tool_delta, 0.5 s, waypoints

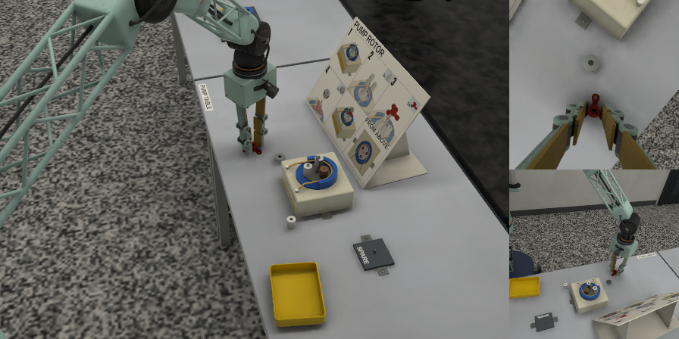R -38 1110 1322, 0 100 0, -73 0 -69, 33. Camera 1140, -2 68 73, 100 3 0

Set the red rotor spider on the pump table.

R500500479500500500511
